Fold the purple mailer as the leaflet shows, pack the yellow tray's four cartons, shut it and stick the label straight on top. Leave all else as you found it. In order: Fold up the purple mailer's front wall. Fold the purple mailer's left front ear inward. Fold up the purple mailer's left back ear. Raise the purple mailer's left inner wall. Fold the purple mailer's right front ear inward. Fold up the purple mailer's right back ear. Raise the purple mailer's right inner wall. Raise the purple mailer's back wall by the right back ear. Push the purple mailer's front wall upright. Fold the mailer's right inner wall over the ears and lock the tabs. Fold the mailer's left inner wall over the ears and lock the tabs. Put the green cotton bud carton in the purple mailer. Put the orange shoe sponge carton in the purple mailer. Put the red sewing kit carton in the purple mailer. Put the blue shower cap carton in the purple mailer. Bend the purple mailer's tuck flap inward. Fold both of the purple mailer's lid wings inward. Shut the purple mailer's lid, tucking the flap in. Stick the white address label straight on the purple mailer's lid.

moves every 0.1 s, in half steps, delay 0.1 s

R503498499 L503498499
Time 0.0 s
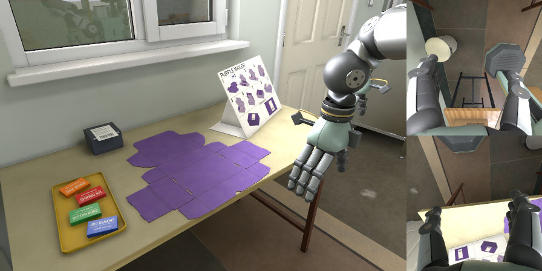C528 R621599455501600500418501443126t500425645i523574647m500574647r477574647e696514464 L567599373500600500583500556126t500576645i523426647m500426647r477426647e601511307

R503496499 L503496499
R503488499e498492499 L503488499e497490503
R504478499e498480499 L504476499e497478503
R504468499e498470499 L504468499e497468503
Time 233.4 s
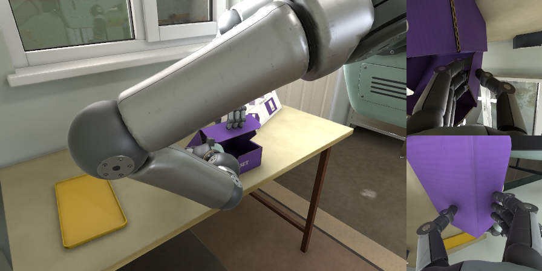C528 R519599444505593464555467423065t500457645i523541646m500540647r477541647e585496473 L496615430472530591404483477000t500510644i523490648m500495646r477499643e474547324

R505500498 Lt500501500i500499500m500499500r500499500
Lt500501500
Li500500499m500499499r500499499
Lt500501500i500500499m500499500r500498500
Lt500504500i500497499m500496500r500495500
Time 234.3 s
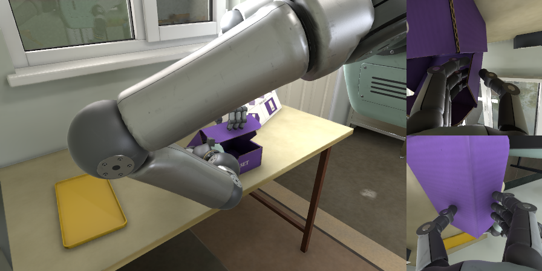C528 R519600444504593464554467423065t500457645i523541647m500540647r477541647e587496474 L496615430473531591404482477016t500519645i523482647m500485646r477486645e474547324

R503500499502500501500 L508494490t500499500i500501500r500493501
Ri500499500 L512490479r500498501
R503500497503500503500 L519486466498500499500m500499500r500503500
R506502496503500503500t500501499 L516486455496504501500t500503500i500498500m500497500r500502500
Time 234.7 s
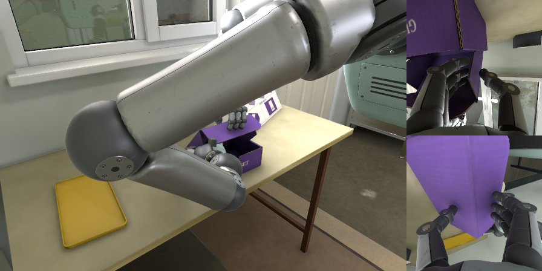C528 R519600444504593465555468422065t500457645i523541647m500540647r477541647e587496474 L498613427473531591404482477017t500519645i523483647m500484646r477478647e474547322

R506502496503500503500 L499488444491510501500t500503500r500502500
R503502497505500504500 L478492443486518503500t500503500i500497500m500497500e500424419
R503502497 L451492459482524504500t500503500i500497500m500497500r500499500
R505502498504500501500 L433490480477526504500i500497500
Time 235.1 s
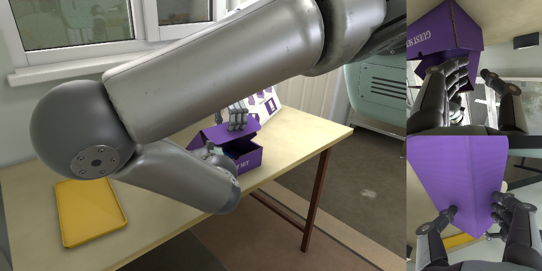C528 R519600443502595467555472422065t500458644i523541647m500540647r477541647e587496475 L496612416481538590403479488023t500521645i523481647m500480646r477480647e475537310

R505502498504500501500 L423490508477526504500t500504500i500496500m500496500r500496500
Rt500500501 L424492532475528504500t500502500i500498500m500498500r500498500
L431496554475528504500t500504500i500496500m500496500r500496500
L441502568475526506500t500502500i500498500m500498500r500498500
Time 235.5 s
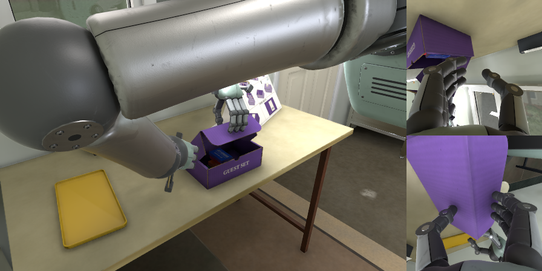C528 R520601443501595469555474421065t500457645i523541647m500540647r477541647e588495475 L479610419498553585404476512030t500524645i523477647m500477647r477477647e476523300

L447504574475526506500t500505500i500495500m500496500r500495500
L457506578475526506500t500502500i500498500m500499500r500498500
L475510580475526506500t500505500i500496500m500496500r500496500e468496616
L493514585475528506500t500502500i500499500m500498500r500499500
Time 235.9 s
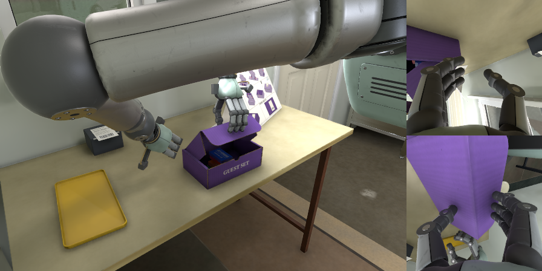C528 R520601443501595469555474421065t500458645i523541647m500540647r477541647e588495475 L468612436512567573409478535036t500528645i523473647m500474647r477473647e469523315

R504498499499500502500 L509518586475526506500t500505500i500496500m500495500r500496500
Ri500498499 L521522589475526506500t500502500i500498500m500498500r500498500
L523522587475526506500t500505500i500495500m500496500r500495500
R503500499 L529522583475526506500t500502500i500498500m500499500r500498500
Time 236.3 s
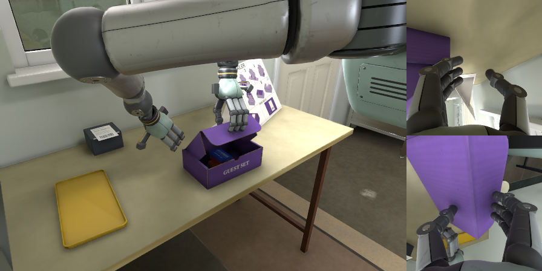C528 R520600443501595469556474421065t500457645i523541646m500540647r477541647e588495475 L470617455523580556419484557044t500531645i523470647m500470647r477470647e466522344

L542522571476526506500t500505500i500496500m500496500r500496500
Ri500498500 L555520565476526506500t500502500i500498500m500498500r500498500
L567520556476526506500t500505500i500495500m500495500r500495500
Ri500498501 L567518544479522505500t500505500i500495500m500495500r500495500
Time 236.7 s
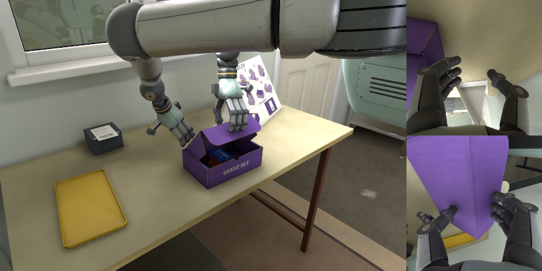C528 R520601443501595469556474421065t500457645i523541646m500540647r477541647e588495475 L480623471530589535433493574050t500535645i523467647m500467647r477467647e473522376

L555514531485518505500
L534508519490510503500
L516502508496504501500
Ri500498500
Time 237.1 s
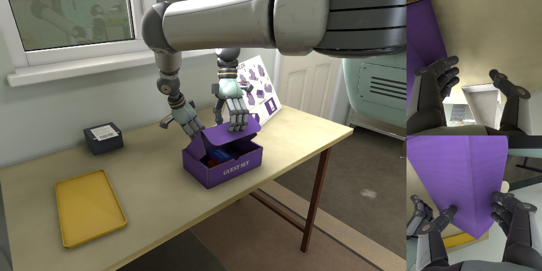C528 R520601443501595469556474421065t500457645i523541647m500540647r477541647e588495475 L490626477531593522442500582059t500539645i523463647m500463647r477463647e484522394

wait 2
Rt500500499
hold
L504498495
L505498493
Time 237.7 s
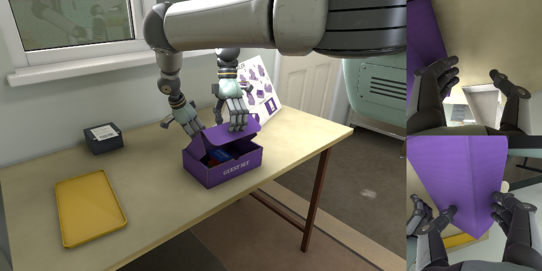C528 R520601443501595469556474421065t500457645i523541647m500540647r477541647e588495475 L490626477531593522442500582059t500539645i523462647m500463647r477462647e485522395

R504500499502500501500 L508498490
Rt500500501 L512498485
R505502498505500504500 L512498485
R506502496508500507500 L510498491
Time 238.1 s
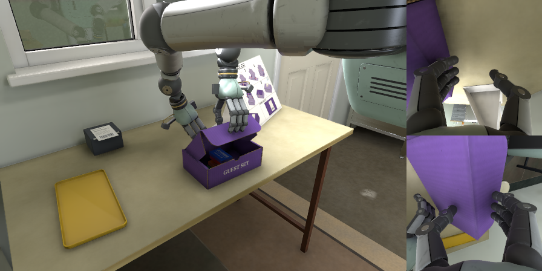C528 R520601443501595469556474421065t500457644i523541647m500540647r477541647e588495475 L491626475531593522442500582059t500539645i523462647m500463647r477462647e483522393

R508504495512500509500t500501500 L507498494
R508510495516500510500t500501500
R507514494517500512500
R504516495517500512500
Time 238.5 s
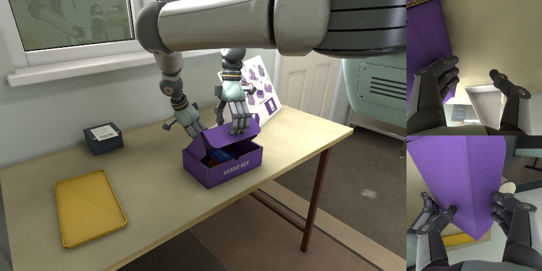C528 R521602443495597478557484419065t500457645i523540647m500540647r477541647e590494476 L492626474531593522442500582059t500539645i523463647m500463647r477462647e482522391

R503518497517500512500
R503520499517500511500i500499500
R502520501514500509500i500500501
R501518503510500508500i500500501
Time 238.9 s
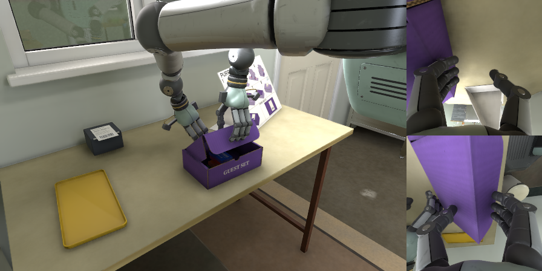C528 R521606442486599490557500418065t500457645i523540646m500540647r477541647e589494476 L492626474531593522442500582059t500539645i523463647m500463647r477462647e482522391

R499516504508500507500i500499500 Li500499499
R498516506509500505500e490504492
R498514506507500505500
R499508504 Li500498500
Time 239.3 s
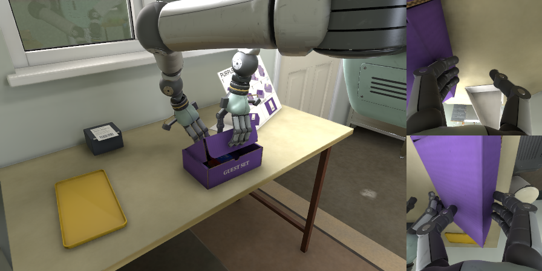C528 R520610443482598497557508418066t500457645i523542647m500541647r477541647e588495475 L492626474531593522442500582059t500539645i523463646m500463647r477462647e482522391

R499504502
Ri500497500
Li500497501
hold
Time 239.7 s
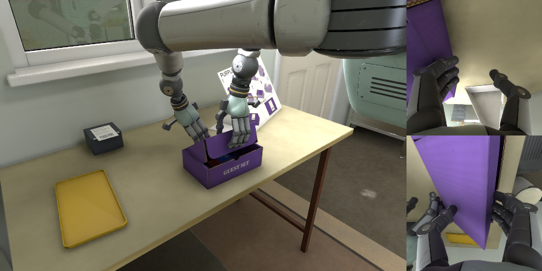C528 R520611444481598498557510418066t500457645i523542647m500541647r477541647e587496475 L492626474531593522442500582059t500539645i523463646m500463647r477462647e482522391

R502500501
R502502501501500503500i500496500
R502506501503500503500
R503510499503500503500
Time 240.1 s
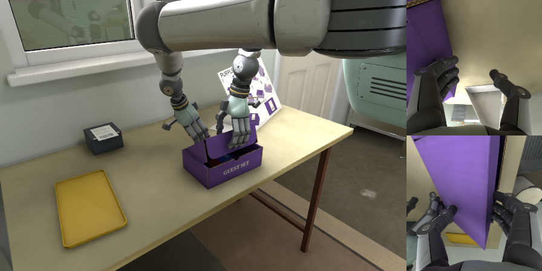C528 R520612444480598499557511419066t500457645i523542646m500541647r477541647e588496475 L492626474531593522442500582059t500539645i523462647m500463647r477462647e482522391

R503514499505500504500
R503516497509498505500
R505516493511498506500t500499500r500501500 Li500497499
R505514491509500505500 L503498499
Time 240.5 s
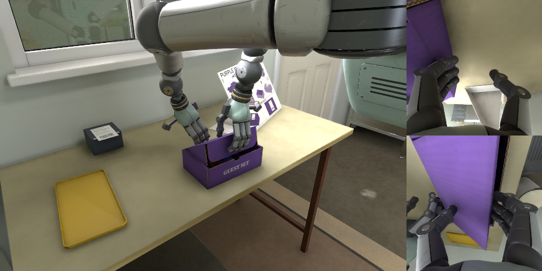C528 R520614443476597503557517420066t500457645i523542646m500542647r477541647e586497474 L492626474531593522442500582059t500539645i523462647m500463647r477462647e482522391

R507512492505500504500t500499500i500497500m500500499 L502496501t500499500i500499500m500501500r500501500
R507508494496500499500t500498500i500498500m500502499r500502500 L494490500501498503500t500497500i500501500
R504508495486500491500t500499500r500501500 L482480498504498506500t500492499i500504500m500504499r500504499
R503508497478500484500t500499500i500499500m500502500r500502500 L464474483508496514500t500484497i500509499m500508499r500508499e476474468
